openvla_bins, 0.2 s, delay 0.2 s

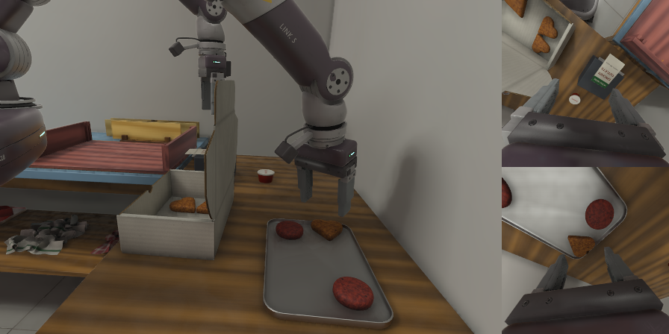R 139 63 519, 12 88 45, -72 -24 65, 69. L -101 -154 710, -4 95 30, -36 -30 88, 94. Base. Camera 284, 4 -95 -30

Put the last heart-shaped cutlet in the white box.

129 135 130 128 128 128 188 128 128 128 128 128 128 255 128 128 128
